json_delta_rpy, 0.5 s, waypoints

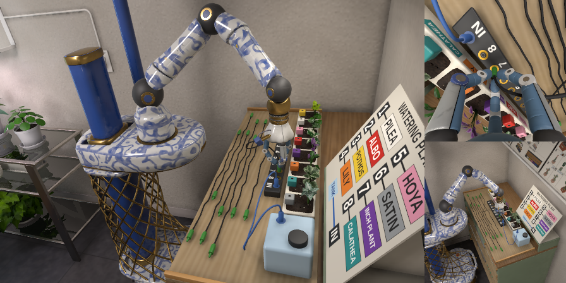R 526 -55 75, 0 -2 -100, -41 91 -1, 11, tips 0 -15 146, 11 6 146, -11 6 146. Base. Camera 622 -910 661, -31 81 -50, 95 29 -11

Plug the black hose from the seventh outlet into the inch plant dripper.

{"arm": {"position": {"x": -0.1, "y": -1.9, "z": 24.9}, "grip": 0.27, "thumb": {"thumb_x": 0.0, "thumb_y": -14.6, "thumb_z": 0.4}, "index": {"index_x": 15.7, "index_y": 9.0, "index_z": 0.9}, "middle": {"middle_x": -15.7, "middle_y": 9.0, "middle_z": 0.8}}, "base": {"forward": 0.1, "left": 0.0, "turn_left": 0.0}}
